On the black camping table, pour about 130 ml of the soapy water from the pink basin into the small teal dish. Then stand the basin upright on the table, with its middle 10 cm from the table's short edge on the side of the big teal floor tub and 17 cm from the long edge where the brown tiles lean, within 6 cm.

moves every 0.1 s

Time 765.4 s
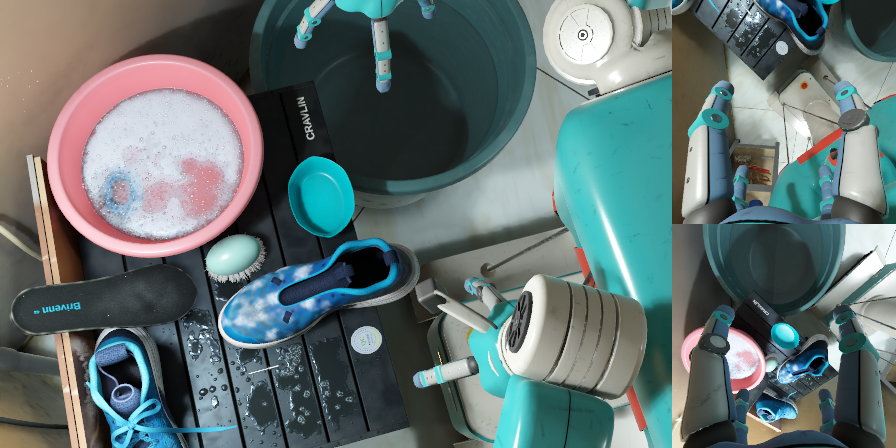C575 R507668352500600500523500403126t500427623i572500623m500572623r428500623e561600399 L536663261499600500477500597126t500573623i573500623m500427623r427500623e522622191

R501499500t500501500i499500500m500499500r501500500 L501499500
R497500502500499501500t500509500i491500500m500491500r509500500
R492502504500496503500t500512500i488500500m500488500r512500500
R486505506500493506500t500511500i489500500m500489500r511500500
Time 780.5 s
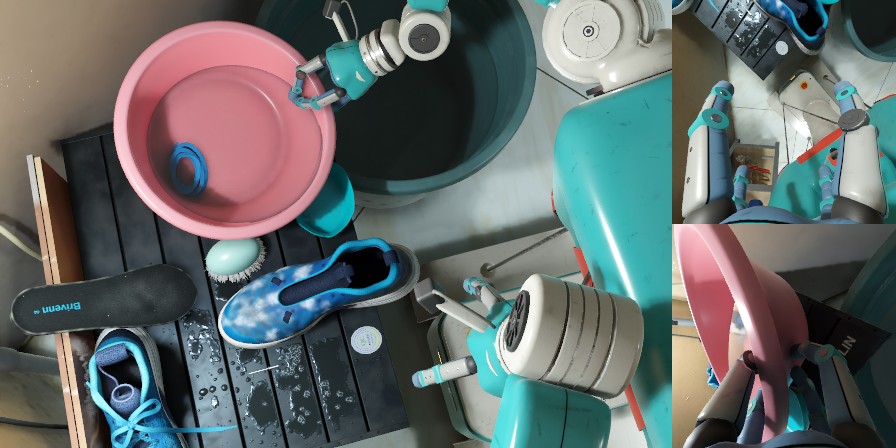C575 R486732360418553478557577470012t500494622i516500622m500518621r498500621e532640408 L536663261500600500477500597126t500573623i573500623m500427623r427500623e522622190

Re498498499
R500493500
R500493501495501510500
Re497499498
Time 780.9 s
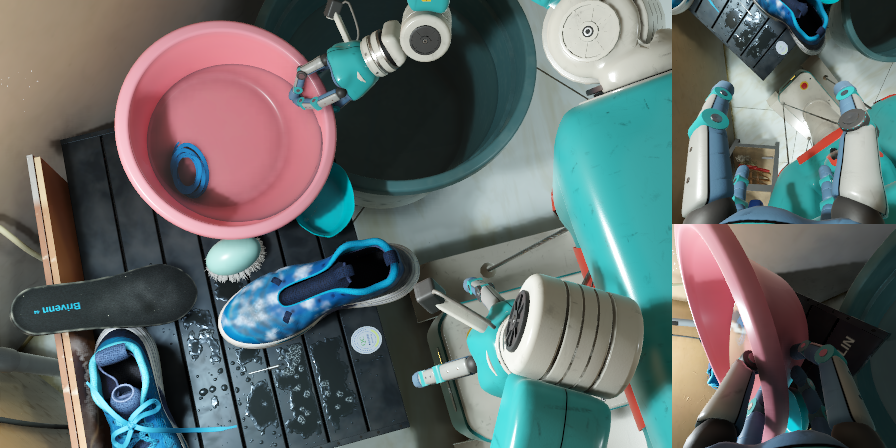C575 R486733360417552478556577470012t500494622i516500622m500518621r498500621e531641408 L536663261500600500477500597126t500573623i573500623m500427623r427500623e522622190

R499492501496501510500
R499493501496501511500
R499493501496500511500e496500498
R499492501496500510500
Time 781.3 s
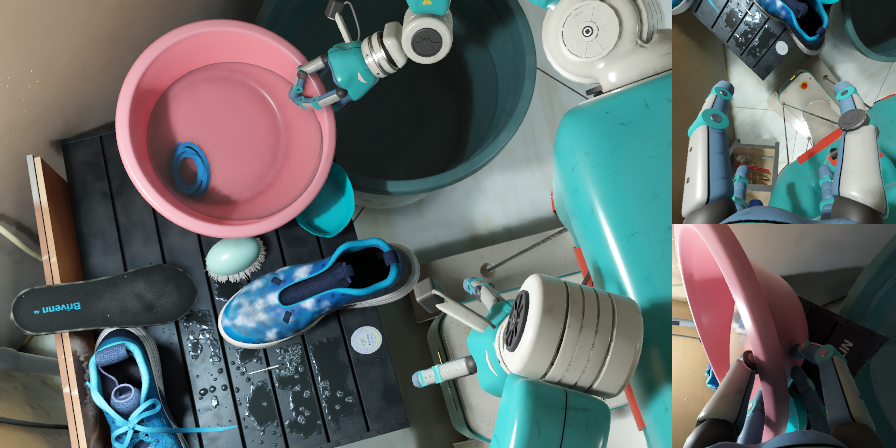C575 R486733360416550479554579471012t500494622i516500622m500518621r498500621e530642407 L536663261500600500477500597126t500573623i573500623m500427623r427500623e522622190

R499492500
hold
hold
hold
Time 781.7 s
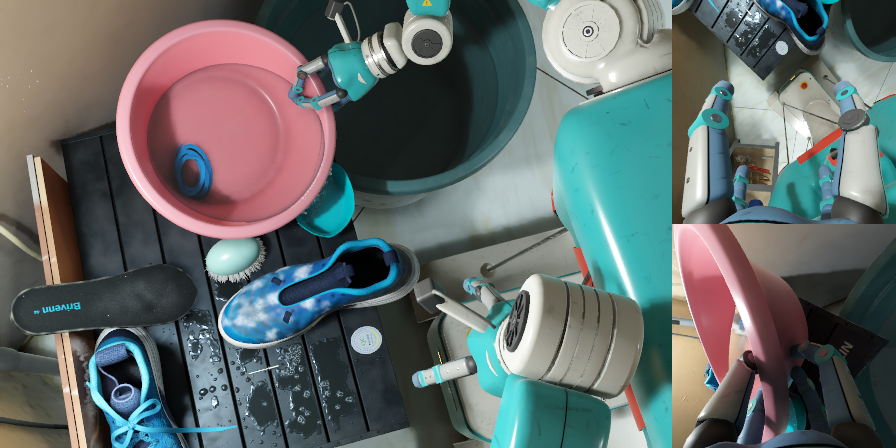C575 R485733360415549480553580472012t500494622i516500622m500518621r498500621e530642407 L536663261500600500477500597126t500573623i573500623m500427623r427500623e522622190

hold
hold
R499490500
R498489499
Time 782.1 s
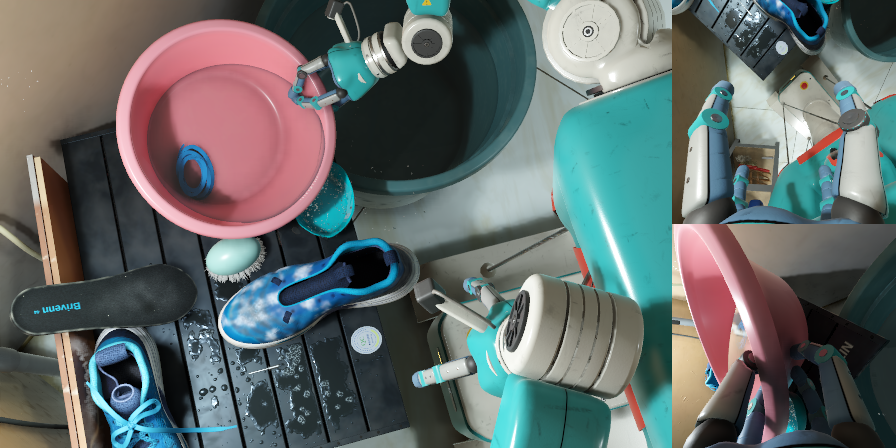C575 R485733361415549480553580472012t500494622i516500622m500518621r498500621e530642407 L536663261500600500477500597126t500573623i573500623m500427623r427500623e522622190

R498489498
R498490499
hold
hold
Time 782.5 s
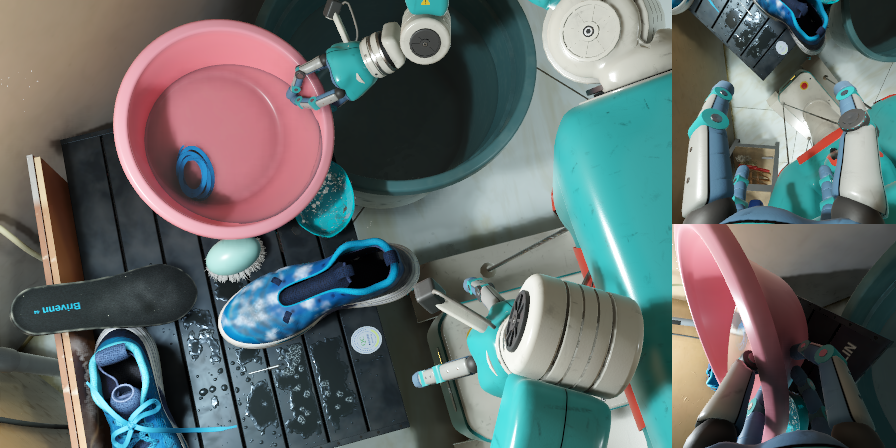C575 R485733360415549479553580472012t500494622i516500622m500518621r498500621e530642407 L536663261500600500477500597126t500573623i573500623m500427623r427500623e522622190

hold
hold
hold
hold
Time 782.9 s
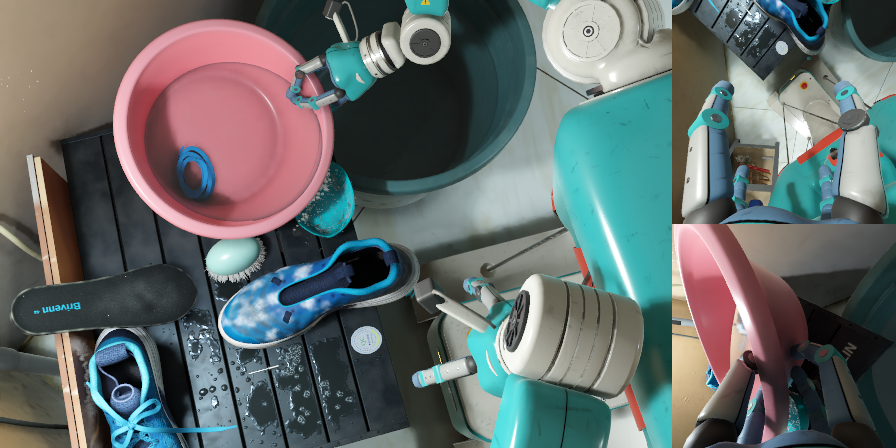C575 R485733360415549479553580472012t500494622i516500622m500518621r498500621e530642407 L536663261500600500477500597126t500573623i573500623m500427623r427500623e522622190

hold
hold
hold
hold
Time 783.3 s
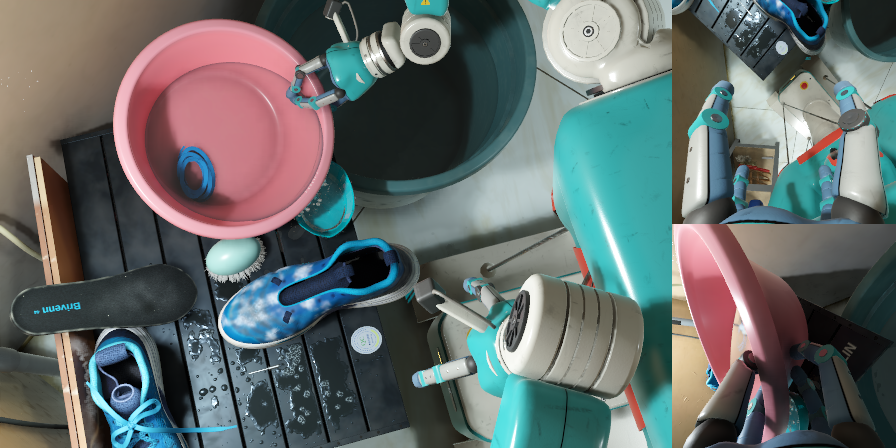C575 R485733360415549479553580472012t500494622i516500622m500518621r498500621e530642407 L536663261500600500477500597126t500573623i573500623m500427623r427500623e522622190

hold
hold
hold
hold
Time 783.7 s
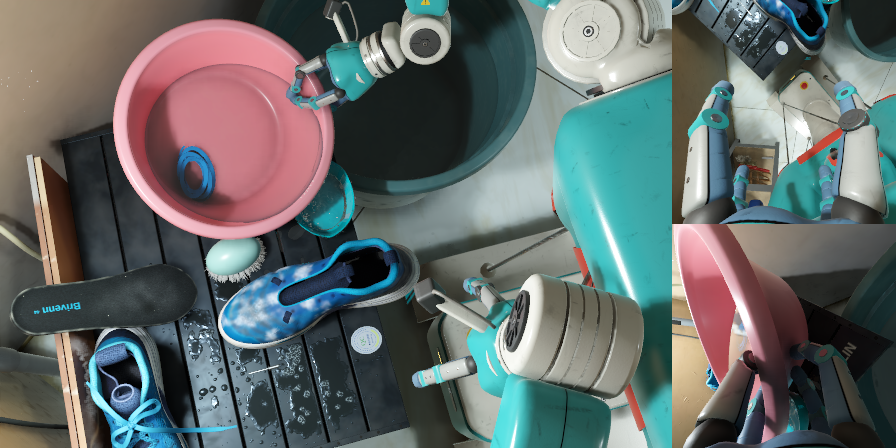C575 R485733360415549479553580472012t500494622i516500622m500518621r498500621e530642407 L536663261500600500477500597126t500573623i573500623m500427623r427500623e522622190

hold
hold
hold
hold
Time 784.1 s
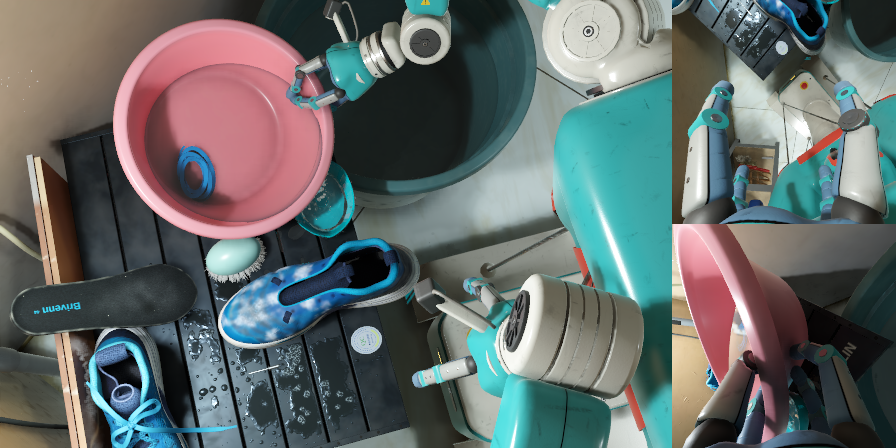C575 R485733360415549479553580472012t500494622i516500622m500518621r498500621e530642407 L536663261500600500477500597126t500573623i573500623m500427623r427500623e522622190

hold
hold
hold
hold
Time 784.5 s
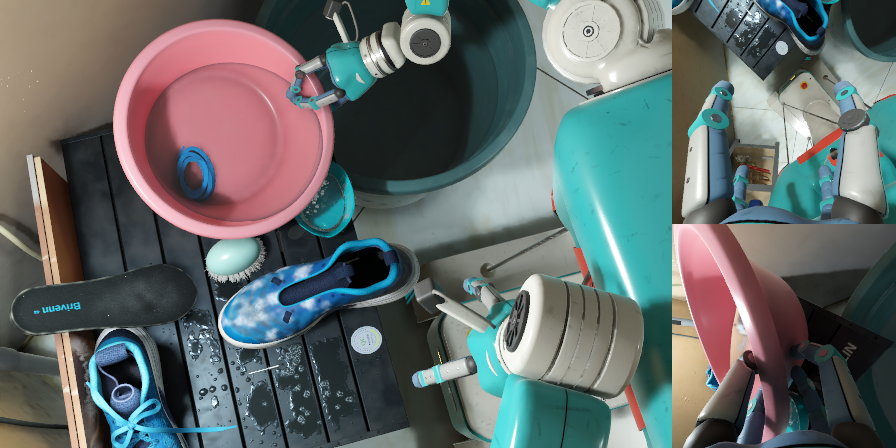C575 R485733360415549479553580472012t500494622i516500622m500518621r498500621e530642407 L536663261500600500477500597126t500573623i573500623m500427623r427500623e522622190

hold
hold
hold
hold
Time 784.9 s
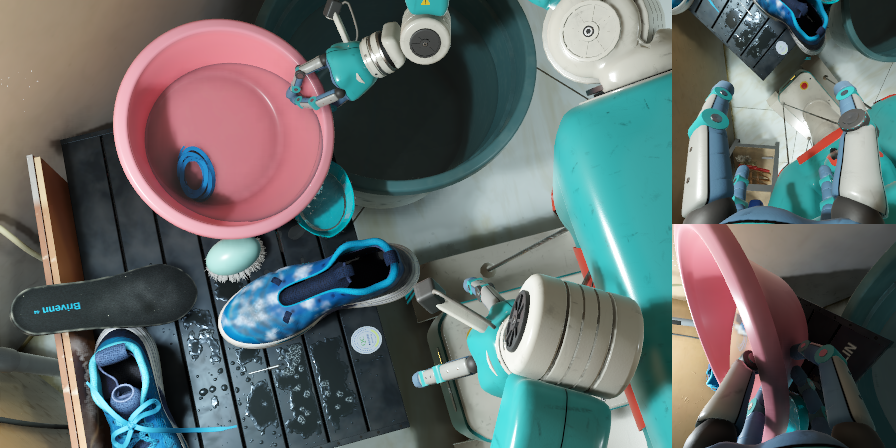C575 R485733360415549479553580472012t500494622i516500622m500518621r498500621e530642407 L536663261500600500477500597126t500573623i573500623m500427623r427500623e522622190

hold
hold
hold
hold
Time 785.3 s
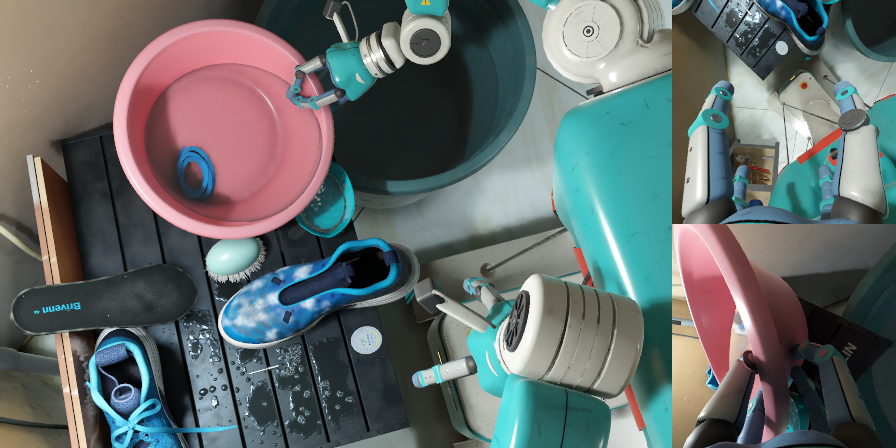C575 R485733360415549479553580472012t500494622i516500622m500518621r498500621e530642407 L536663261500600500477500597126t500573623i573500623m500427623r427500623e522622190

hold
hold
hold
R500491500495501509500
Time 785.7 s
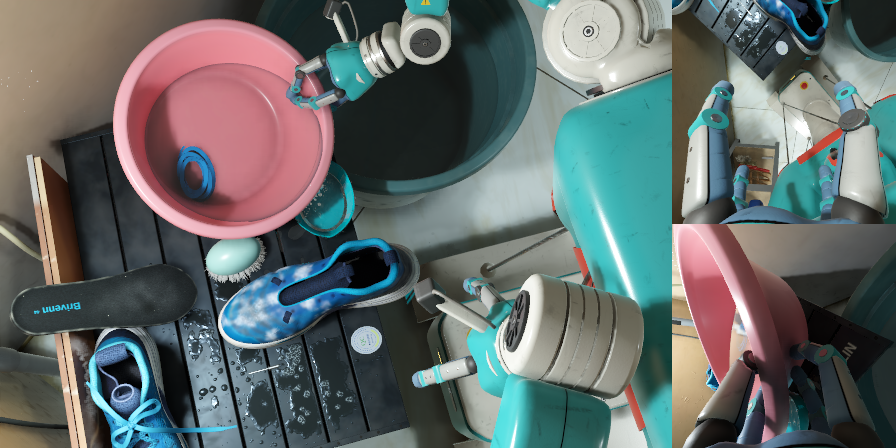C575 R485733360415549480553580472012t500494622i516500622m500518621r498500621e530642407 L536663261500600500477500597126t500573623i573500623m500427623r427500623e522622190

hold
hold
R500492499495500508500
hold
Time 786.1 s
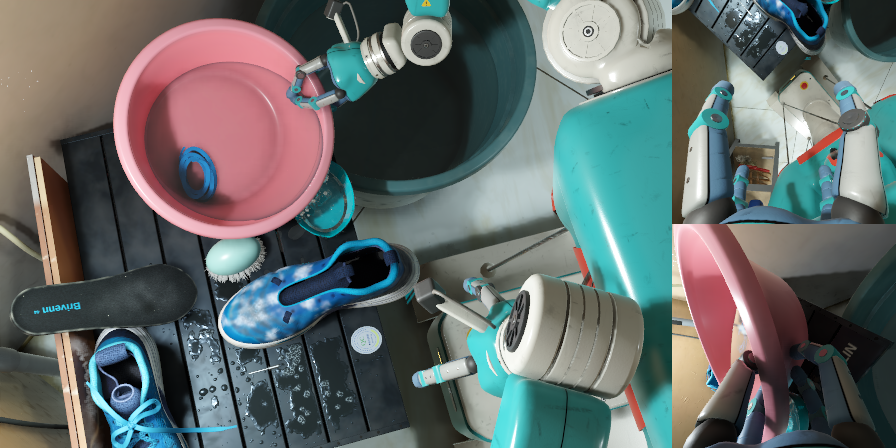C575 R485733360415548480552581472012t500494622i516500622m500518621r498500621e530642407 L536663261500600500477500597126t500573623i573500623m500427623r427500623e522622190

hold
hold
hold
hold
